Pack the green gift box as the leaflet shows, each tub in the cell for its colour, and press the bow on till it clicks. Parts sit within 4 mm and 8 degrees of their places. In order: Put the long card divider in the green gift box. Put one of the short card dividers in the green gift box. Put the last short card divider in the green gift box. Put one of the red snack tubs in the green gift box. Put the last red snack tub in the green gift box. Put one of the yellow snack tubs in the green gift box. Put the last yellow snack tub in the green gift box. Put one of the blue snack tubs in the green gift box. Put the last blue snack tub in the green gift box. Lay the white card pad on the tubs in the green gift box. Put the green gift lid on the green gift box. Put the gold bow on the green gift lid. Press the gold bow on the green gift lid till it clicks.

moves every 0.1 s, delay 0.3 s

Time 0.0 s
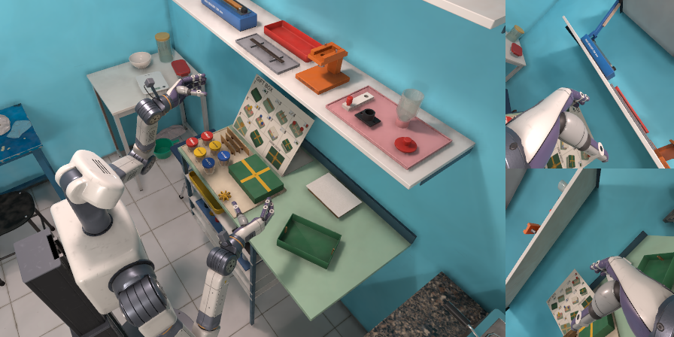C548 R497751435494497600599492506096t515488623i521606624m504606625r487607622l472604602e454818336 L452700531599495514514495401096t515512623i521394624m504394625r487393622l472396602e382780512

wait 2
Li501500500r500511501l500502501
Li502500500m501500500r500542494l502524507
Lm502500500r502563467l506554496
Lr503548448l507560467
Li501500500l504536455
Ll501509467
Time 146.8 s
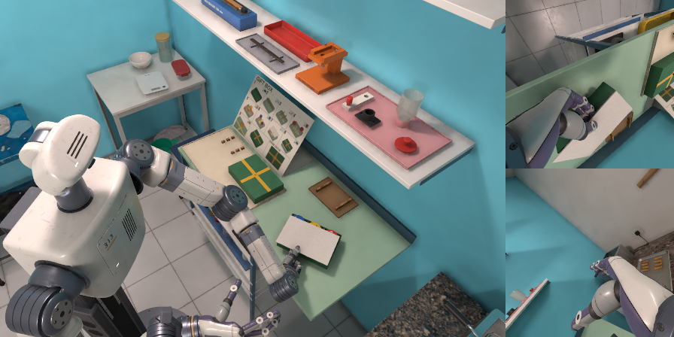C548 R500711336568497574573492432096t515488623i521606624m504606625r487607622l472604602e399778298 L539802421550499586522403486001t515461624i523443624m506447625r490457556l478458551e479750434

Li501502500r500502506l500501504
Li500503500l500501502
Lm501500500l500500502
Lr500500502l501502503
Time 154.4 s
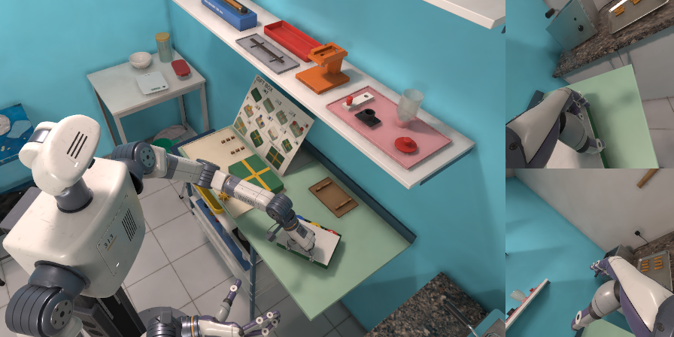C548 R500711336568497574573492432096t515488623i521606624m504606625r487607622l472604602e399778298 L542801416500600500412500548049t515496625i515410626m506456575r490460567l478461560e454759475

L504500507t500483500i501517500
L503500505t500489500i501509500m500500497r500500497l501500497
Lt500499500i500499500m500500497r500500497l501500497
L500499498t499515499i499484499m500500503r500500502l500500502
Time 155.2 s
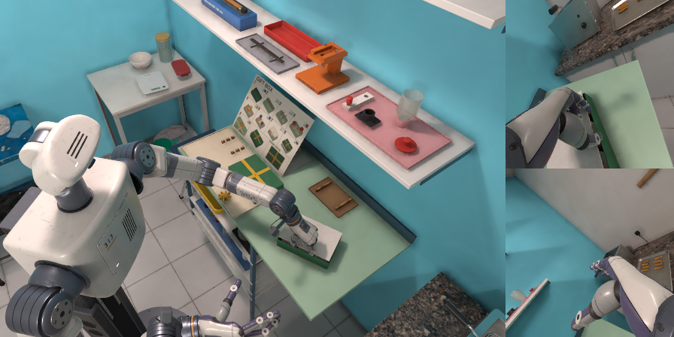C548 R500711336568497574573492432096t515488623i521606624m504606625r487607622l472604602e399778298 L545801421500600500412500548034t515487625i516420626m506456571r490460563l479461556e454758477

hold
L497490507500498500500t501498498i500505494
L492480517500496500500t502491491i501512482
L486481532499494499500t501488483i501511484
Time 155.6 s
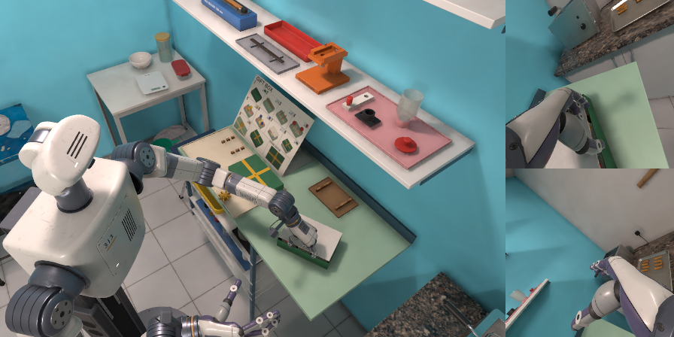C548 R500711336568497574573492432096t515488623i521606624m504606625r487607622l472604602e399778298 L544800419500600500412500548049t515497624i515410625m506456574r490460566l479461559e454758476

L481488543499492499500i501509490
L478494549500491499500t500491491i501510498
L478497549500491499500t500491497i501512500
L479499549500490499500t501488499i501505500
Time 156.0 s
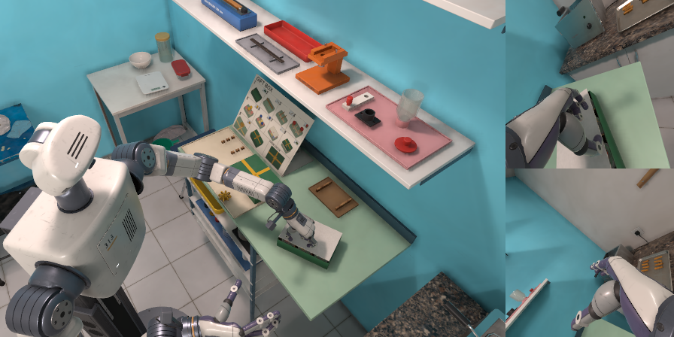C548 R500711335568497574573492432096t515488623i521606624m504606625r487607622l472604602e399778298 L541794426501600500410501543033t517487615i516422610m506456574r490460566l479461560e450756483

L479500548500490500500i501504500
L478501548500490500500t501495500
L478501549500491499500t499506499i500504499m500500499r500500499
L479500549500491499500t500503500i500501500m500501500
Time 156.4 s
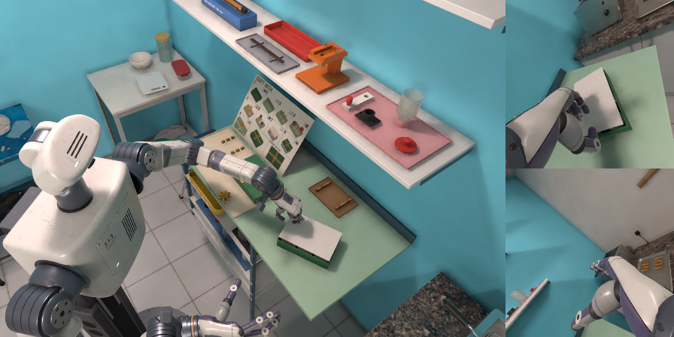C548 R500711336568497574573492432096t515488623i521606624m504606625r487607622l472604602e399778298 L532792447503600499405503530016t517475607i517434608m506456574r490460566l479461560e436749497

L479500549500490499500t500498500
L479500548500490500500t501497500m500500501
L478500548500491500500t500500499i500501500
L478501549500491499500t500497498i500504498m500500498r500500499l500500499
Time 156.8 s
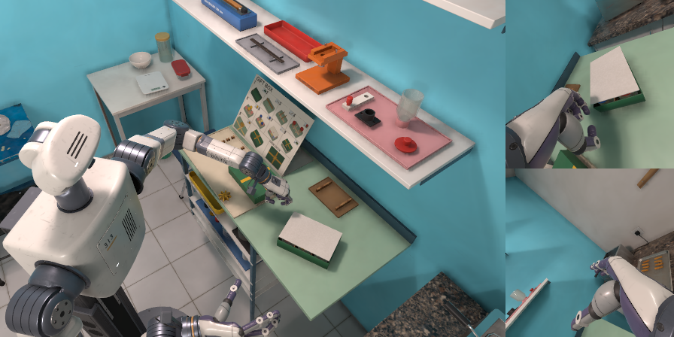C548 R500711336568497574573492432096t515488623i521606624m504606625r487607622l472604602e399778298 L523793468504600500401504516013t517475606i518437607m506457574r490460566l479461560e422739508

L478502550501490499500t500498500i499500500m500499500r500500501l500499500
L478502549501490499500t500497500i500502499m500500499r499500500l500500499
L479504548500490500500t500500501i500498501m500500501r500500501l500500501
L481511544500491500500
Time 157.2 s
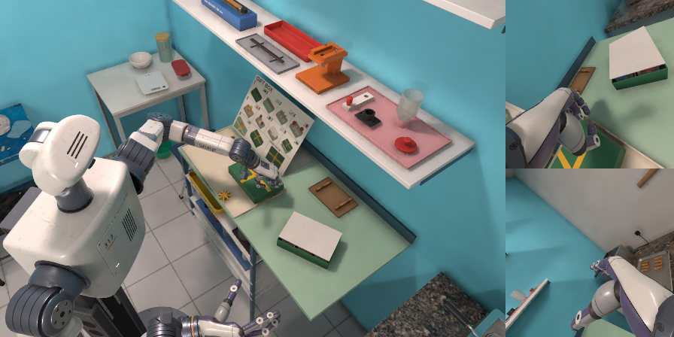C548 R500711336568497574573492432096t515488623i521606624m504606625r487607622l472604602e399778298 L514793489506600499400506502009t517471605i518438607m506457574r490460565l479461559e407734511

L484517537500493499500
L489520525500495500500
L495518512
L499512503501499500500
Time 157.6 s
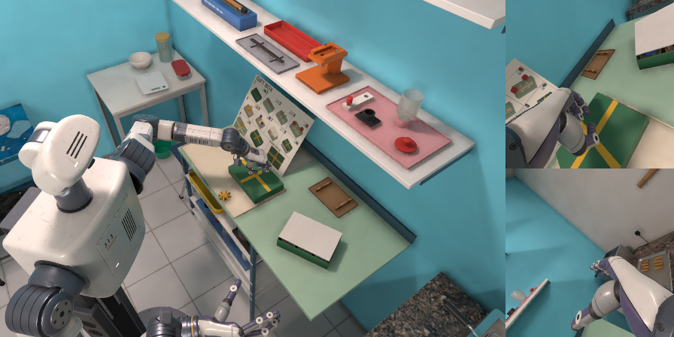C548 R500711336568497574573492432096t515488623i521606624m504606625r487607622l472604602e399778298 L505795509507600500401507488008t517469606i518437608m506457574r490460566l478461560e396735509

hold
hold
L499499500
hold
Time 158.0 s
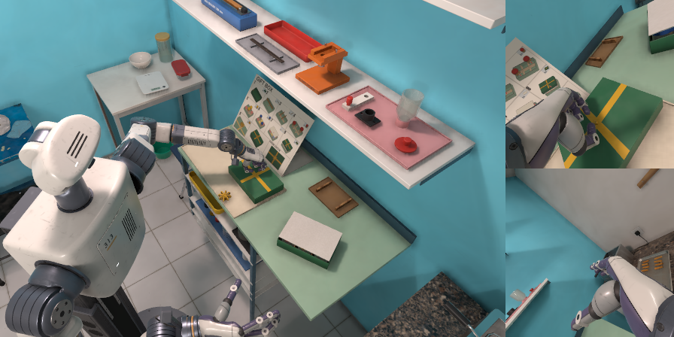C548 R500711336568497574573492432096t515488623i521606624m504606625r487607622l472604602e399778298 L502802517507600501402507483008t517470606i518436608m506457574r490460566l478461560e395737508

L500501500
L500505501
L500509501
L500510501
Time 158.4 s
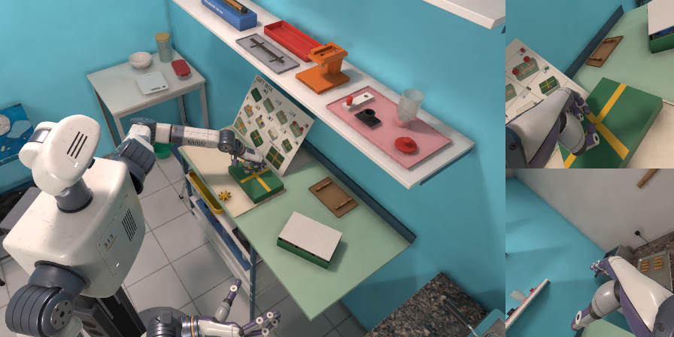C548 R500711336568497574573492432096t515488623i521606624m504606625r487607622l472604602e399778298 L502802516507600501402507483008t517470606i518436608m506457574r490460566l478461560e394737508

L500508500
L500507500
L500507500
hold
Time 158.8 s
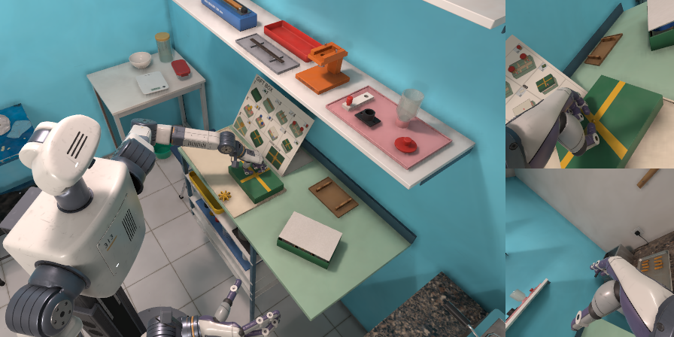C548 R500711336568497574573492432096t515488623i521606624m504606625r487607622l472604602e399778298 L502805517507600501402507483008t517470606i518436608m506457574r490460566l478461560e395738507

hold
Lt500495500i500505500
hold
Li500505500
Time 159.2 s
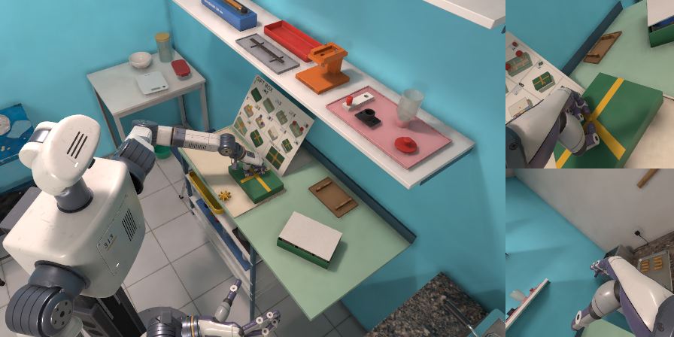C548 R500711336568497574573492432096t515488623i521606624m504606625r487607622l472604602e399778298 L502807517507600501402507483008t517470606i518436608m506457574r490460566l478461560e395739507

Li501505500
Lt500499500i501505500
Lt500498500i501505500
Lt500498500i500500499
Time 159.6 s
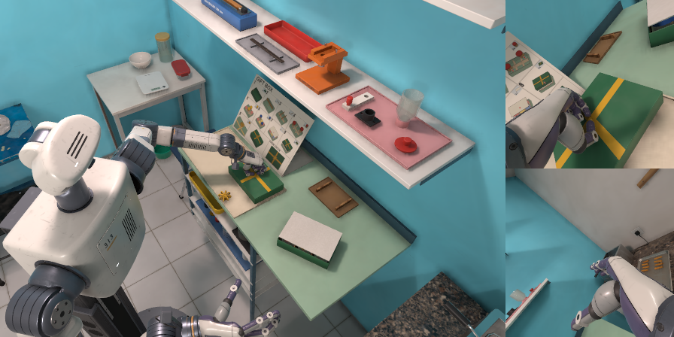C548 R500711336568497574573492432096t515488623i521606624m504606625r487607622l472604602e399778298 L502807517507600501402507483001t517465606i518442608m506457574r490460566l478461560e395739507

Lt500501500i500502499
Lt500499499i500504498m500500498r500500498l500500498
Lt501498498i501505498m500500497r500500497l501500497
Lt501496498m500500497r500500497
Lm500500497r500500497l501499497
Lm500500497r500500497
Li500504498m500500497r500500497l500500498
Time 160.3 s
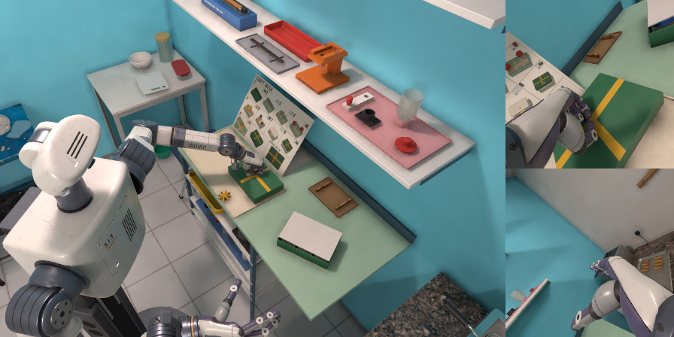C548 R500711336568497574573492432096t515488623i521606624m504606625r487607622l472604602e399778298 L502807517507600501402507483000t517464606i519446608m506457572r490460565l479461558e395739507

Lm500500497r500500497l500500498
hold
L500499500t501497499m500499498r500499498l500499498
L500497500t500498499i500502499r499498499l500499499
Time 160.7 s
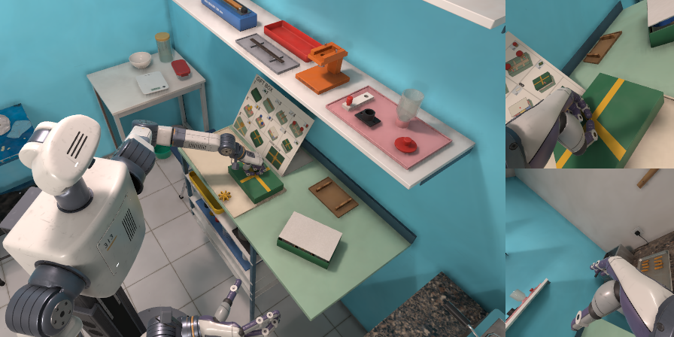C548 R500711336568497574573492432096t515488623i521606624m504606625r487607622l472604602e399778298 L502807517507600501402507483000t518464606i519446608m506457568r490460561l479460555e395739507

L500494500m500500501r499498500l500500501
L500490500r500499501
L500487500i500503499
L500485500
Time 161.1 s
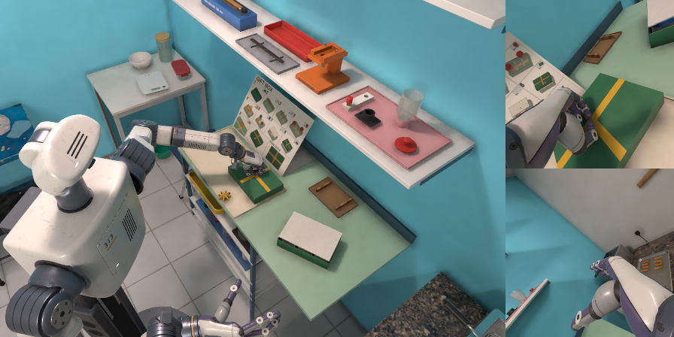C548 R500711336568497574573492432096t515488623i521606624m504606625r487607622l472604602e399778298 L502807517507600501402507483000t518464606i519446608m507456566r490459558l479459553e395739507

L500482500
L500480500
L500479500t501497499i501503498
L500481500t501496498i501504498
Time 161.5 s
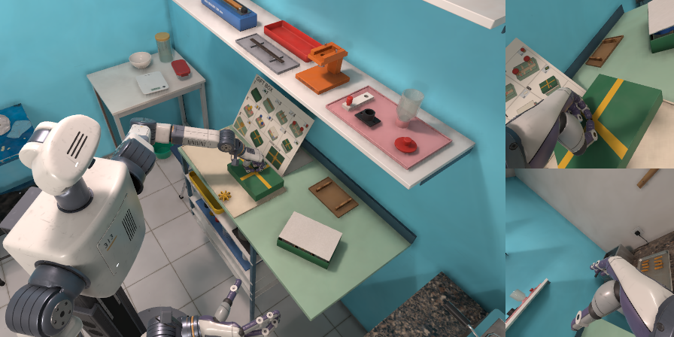C548 R500711336568497574573492432096t515488623i521606624m504606625r487607622l472604602e399778298 L502801517507600501402507483000t517464606i519446608m507456567r490458559l478460554e394737508

L500488500m500500499l500500499
Lm500499498r500500499
Lt500495498l500499499
Lr499499498
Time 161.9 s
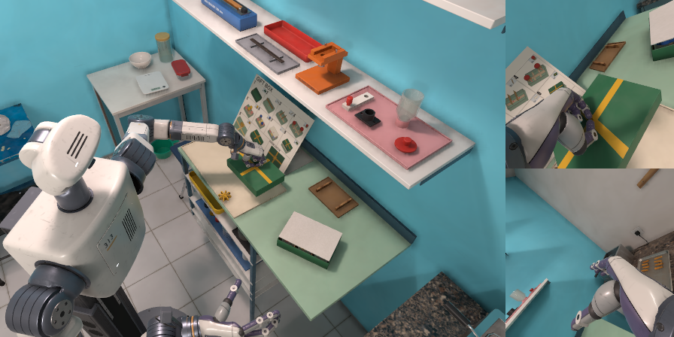C548 R500711336568497574573492432096t515488623i521606624m504606625r487607622l472604602e399778298 L502793517507600501402507483000t518464606i519446608m507456567r490458559l478460554e393734509

L501499498m500500499l500499499
L507493489500499500500
L515488478500497500500
L523489466500495500500
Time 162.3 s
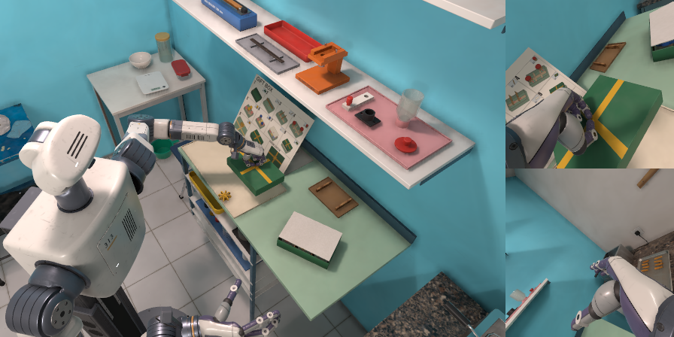C548 R500711336568497574573492432096t515488623i521606624m504606625r487607622l472604602e399778298 L502792517507600501402507483000t518464606i519446609m507455565r490458558l478459553e393734509

L529494457500493500500
L532496453501493499500
L531498454501493499500
L531498453500493499500
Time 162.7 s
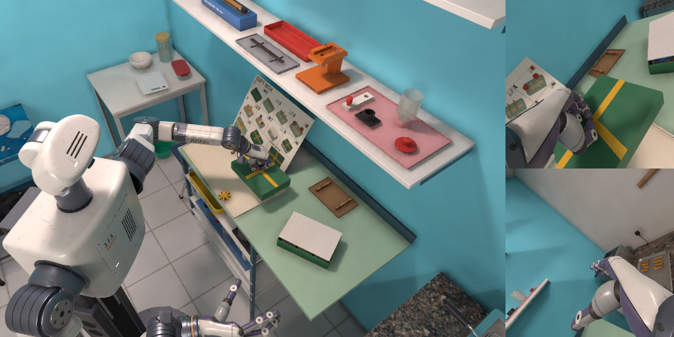C548 R500711336568497574573492432096t515488623i521606624m504606625r487607622l472604602e399778298 L509789506507600501403507478000t517464606i519446609m507455564r489457557l478458552e398736509

L531498453500493499500
L531499454500493499500
L531499453500493500500
L531498453500493500500
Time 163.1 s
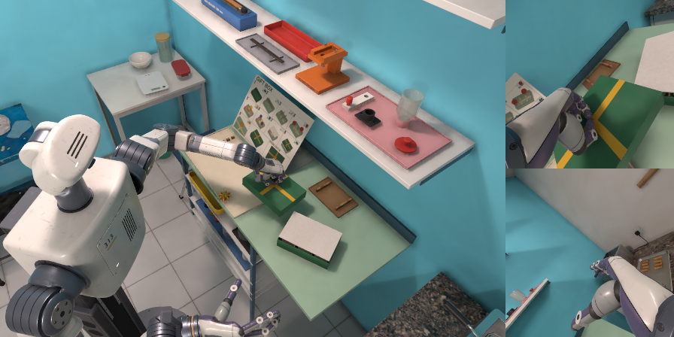C548 R500711336568497574573492432096t515488623i521606624m504606625r487607622l472604602e399778299 L522788486508600503406508468000t517464606i519446609m507455564r489457557l478458552e415743506

L532498452500493499500
L532499453500493499500
L531499453500493499500
L530499455501494499500
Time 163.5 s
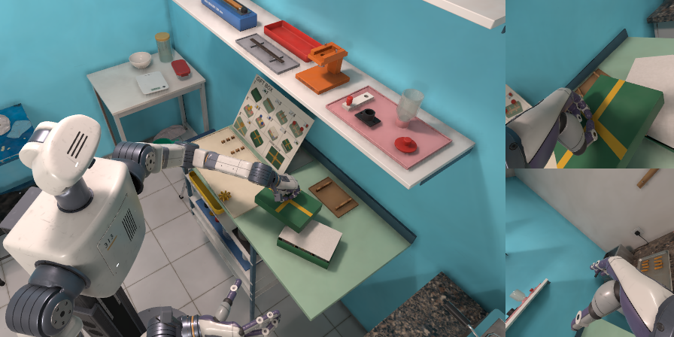C548 R500711336568497574573492432096t515488623i521606624m504606625r487607622l472604602e399778299 L535788466508600504410509458000t517464606i519446609m507455564r489457557l478458552e434754495

L527500458501494499500
L521502468500495500500
L514505478500497500500
L507504490
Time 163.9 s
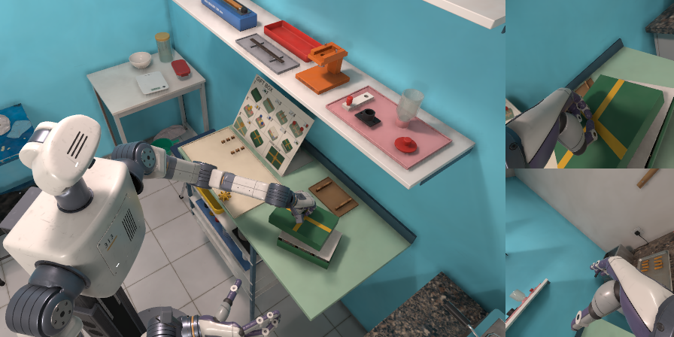C548 R500711336568497574573492432096t515488623i521606624m504606625r487607622l472604602e399778299 L549787446508599506415510449000t517464606i519446609m507455564r489457557l478458552e451761475

hold
hold
hold
hold
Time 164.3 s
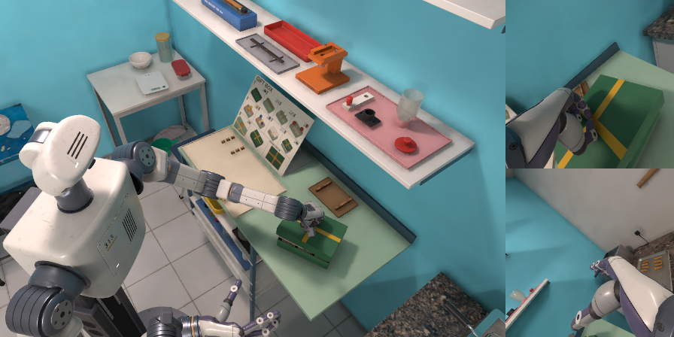C548 R500711336568497574573492432096t515488623i521606624m504606625r487607622l472604602e399778298 L554789438508599507417510446000t517464606i519446609m507455564r489457557l478458552e459762464

hold
L499499500500498499500
L499499500500496499500
L499499499500496499500
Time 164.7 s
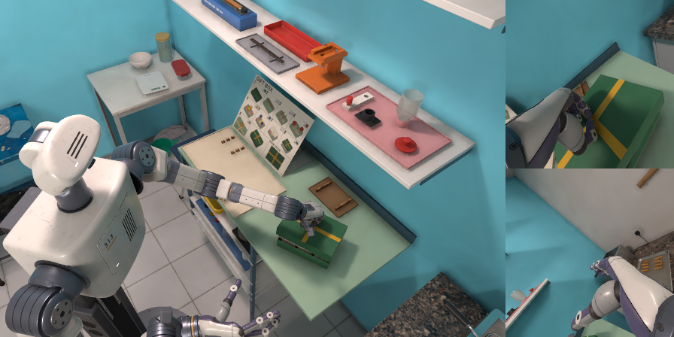C548 R500711336568497574573492432096t515488623i521606624m504606625r487607622l472604602e399778298 L554789438508599506417510446000t517464606i519446609m507455564r489457557l478458552e459762464

L500499499500497499500
L500499500
hold
Li501505496
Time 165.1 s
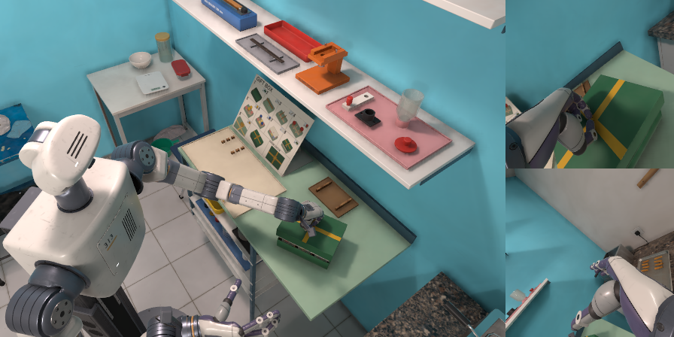C548 R500711336568497574573492432096t515488623i521606624m504606625r487607622l472604602e399778298 L553789438509599507420511442000t517464606i519446609m507455564r489457557l478458552e459762463

hold
hold
hold
L500500500498500502500
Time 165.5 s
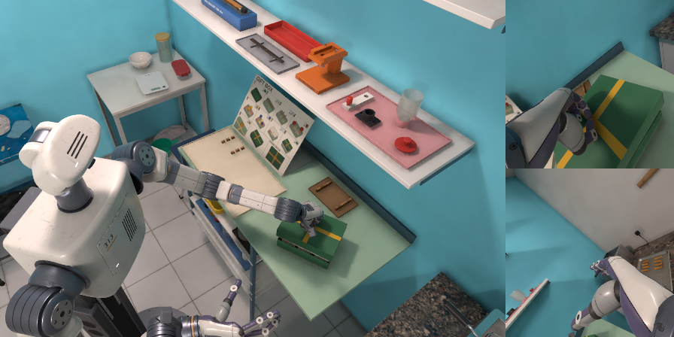C548 R500711336568497574573492432096t515488623i521606624m504606625r487607622l472604602e399778298 L553788438510599507420512441000t517464606i519446609m507455564r489457557l478458552e459763463

L500500500497499504500
hold
L500500500499500501500
hold
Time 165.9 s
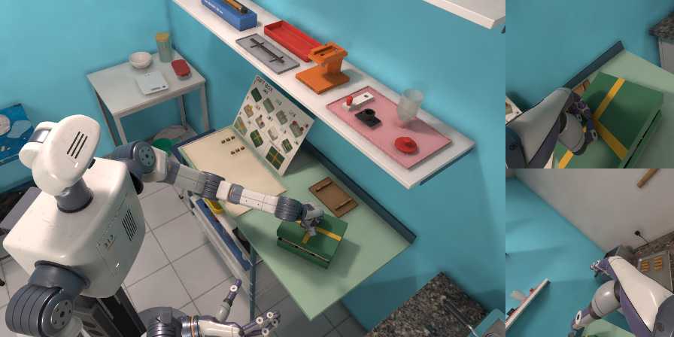C548 R500711336568497574573492432096t515488623i521606624m504606625r487607622l472604602e399778298 L553788438508600505420509441000t517464607i519446608m507455564r489457557l478458552e459762463

L499499500
hold
L500500501499500502500
L500500501499499504500
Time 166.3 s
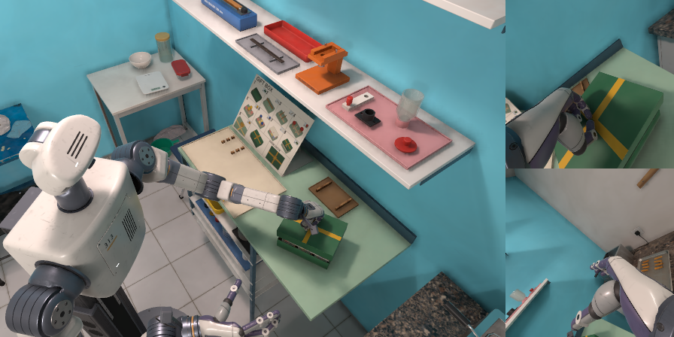C548 R500711336568497574573492432096t515488623i521606624m504606625r487607622l472604602e399778298 L553789438506600504420507441000t517464607i519446608m507455564r489457557l478458552e460762462

L501500500499499504500
L501499500499500503500
hold
hold
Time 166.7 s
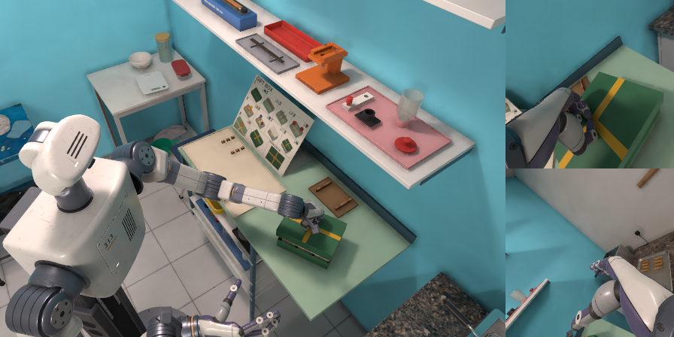C548 R500711336568497574573492432096t515488623i521606624m504606625r487607622l472604602e399778298 L553789438502600503420503440000t517464607i519446608m507455564r489457557l478458552e461762462

hold
hold
L500504500
L500508499
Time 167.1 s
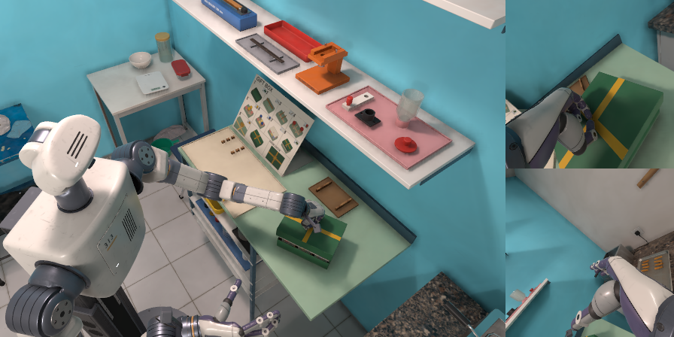C548 R500711336568497574573492432096t515488623i521606624m504606625r487607622l472604602e399778298 L553788438500600502420501440000t517464607i519446608m507455564r489457557l478458552e462761461

L500510499e498501502
L500510500
L500510500
L500509500
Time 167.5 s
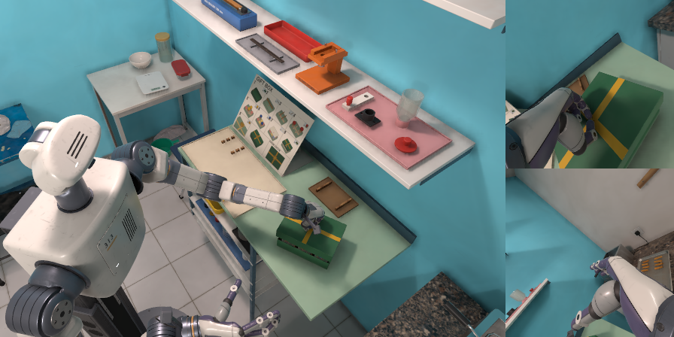C548 R500711336568497574573492432096t515488623i521606624m504606625r487607622l472604602e399778298 L553791438500600502420501440000t517464607i519446608m507455564r489457557l478458552e461762461

L500506500
hold
hold
Lt501496498i501504498
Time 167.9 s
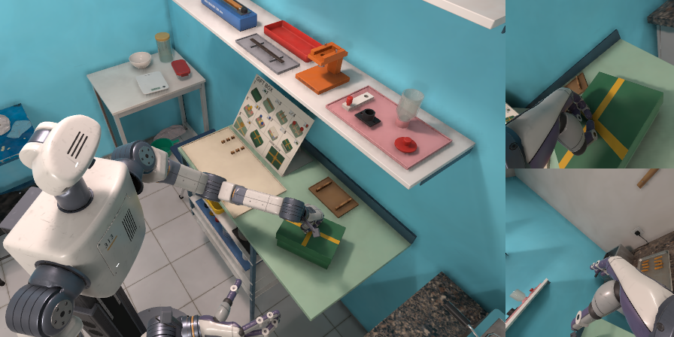C548 R500711336568497574573492432096t515488623i521606624m504606625r487607622l472604602e399778298 L553795439500600502420501440000t517464607i519446608m507455564r489457557l478458552e460762461

hold
L500502499499500499500
L500506499
L500509500499500500500
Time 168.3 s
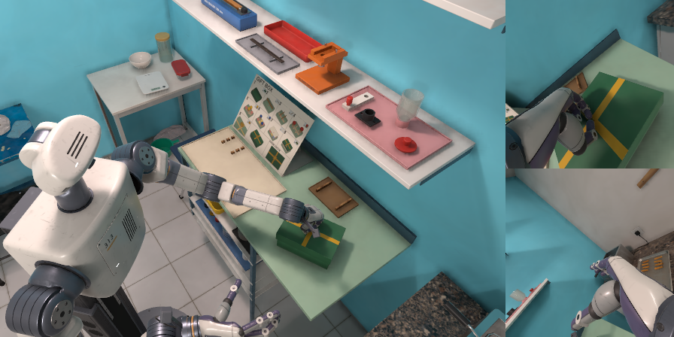C548 R500711336568497574573492432096t515488623i521606624m504606625r487607622l472604602e399778298 L553795438500600502420501440000t518464607i520446608m507455564r489457557l478458552e460762461

L500510500
L500510500
L500509500
L500506500
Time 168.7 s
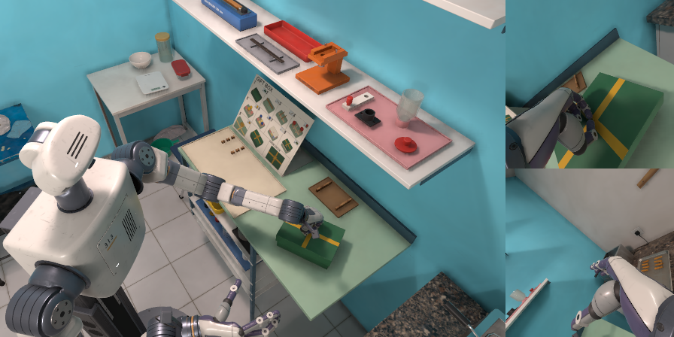C548 R500711336568497574573492432096t515488623i521606624m504606625r487607622l472604602e399778298 L553798438501600501420501440000t518464607i520446609m507455564r489457557l478458552e459763461

hold
hold
hold
hold
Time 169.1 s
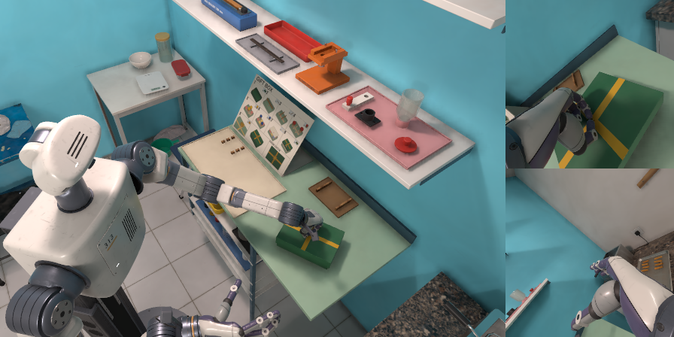C548 R500711336568497574573492432096t515488623i521606624m504606625r487607622l472604602e399778298 L553801438501600501420501440000t518464607i520446609m507455564r489457557l478458552e459764461

Lt500498499i500502499
Lt500499500i500501500
Lt500502500i500498500
Lt500505500i500495500
Lt500508501i499489500m500501502r500500502l500500501
Lt500504500i499492500m500501505r500502504l501502503
Li499496499m500500506r500500504l500501503
Li499499499m500500506r500501505l501502503
L500497500m500500505r500501505l501501503
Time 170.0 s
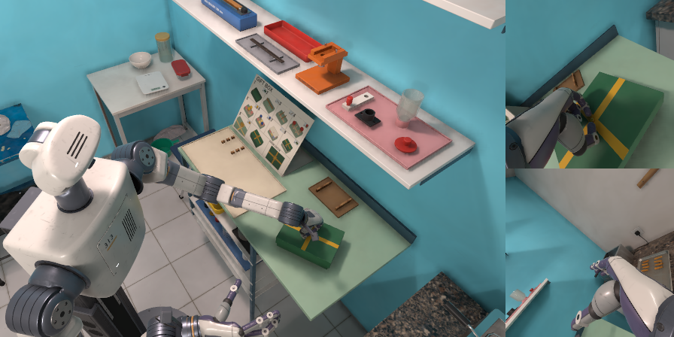C548 R500711336568497574573492432096t515488623i521606624m504606625r487607622l472604602e399778298 L553801438501600501420501440008t518470607i519438609m507456566r490458559l478459553e459764461

L500491500l501501503
L500487500
L500487500l500500502
L500491500
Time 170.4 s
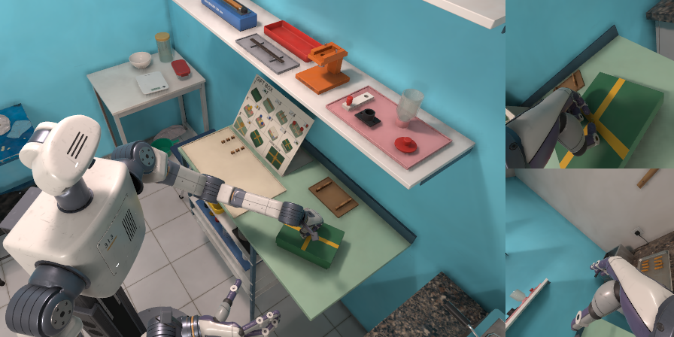C548 R500711336568497574573492432096t515488623i521606624m504606625r487607622l472604602e399778298 L553800438501600501420501440009t518470607i518436608m507457573r490459565l479461557e459764461

hold
hold
hold
Lt500501501i499499502
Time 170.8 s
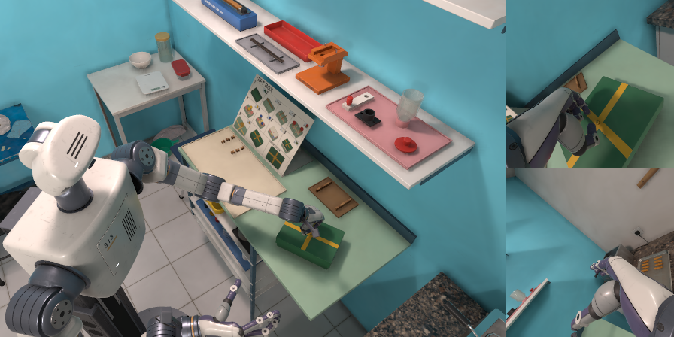C548 R500711336568497574573492432096t515488623i521606624m504606625r487607622l472604602e399778298 L553796438501600501420501440009t518470607i518436608m507456574r490460566l478461560e460763461

Lt500507509i498491511
Lt501522517i497475517
Lt500531515i498467512
Lt498532506i500474504
Li501485499
Lt498510498
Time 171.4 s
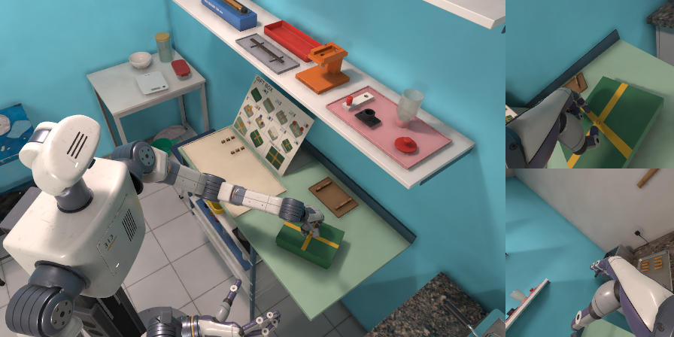C548 R500711336568497574573492432096t515488623i521606624m504606625r487607622l472604602e399778298 L553796438501600501420501440025t518479617i515423621m507456574r490460566l478461560e460763461

Li500498499
hold
hold
L491494506500496498500t500486502i500507501
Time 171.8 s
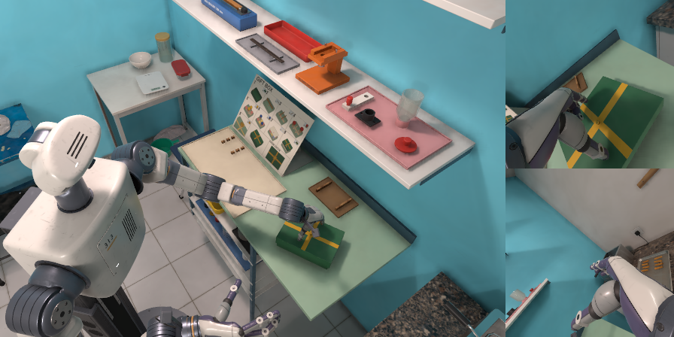C548 R500711336568497574573492432096t515488623i521606624m504606625r487607622l472604602e399778298 L553796438501600501420501440070t516511623i515395624m507456574r490460566l478461560e460763461

L481488512499491496500t500482501i500511500
L470489518499487494500t500485501
L464495521499485493500t500495500i500505498e470509518
L461499523498483493500t500496500i500497499
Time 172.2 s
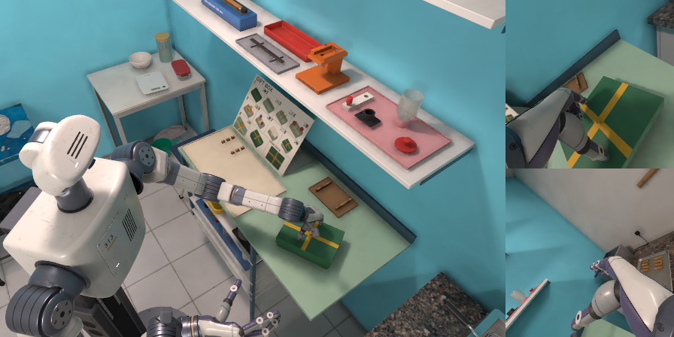C548 R500711336568497574573492432096t515488623i521606624m504606625r487607622l472604602e399778298 L552795439502600501421502438065t516509624i515402626m507456574r490460566l478461560e459763462

L462501523498482493500t500491500i500504501m500500499r500500499l501500499
L462503523499482493500t500498500i500505500m499500500r501500500l501500500
L461503523499483493500t500496500i500508500l500500499
L461502523499483493500t500503500i500501500m500500501r500500501l500500501e463506511
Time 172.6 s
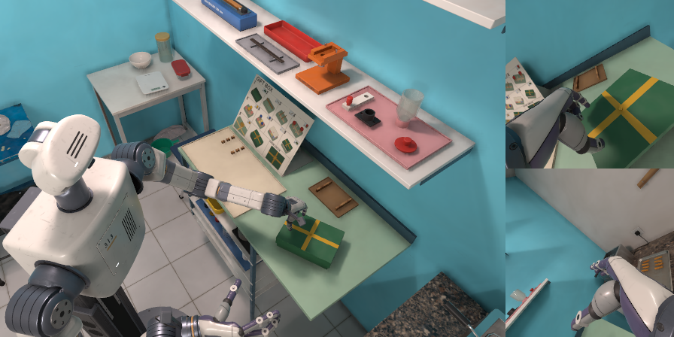C548 R500711336568497574573492432096t515488623i521606624m504606625r487607622l472604602e399778298 L538792447512599499437507423046t516494624i515410625m507456574r490460566l478461560e446767469

L460503523499482492500e463505509
L462503523499482492500e463504506
L462503523498483493500
L462502522498483493500
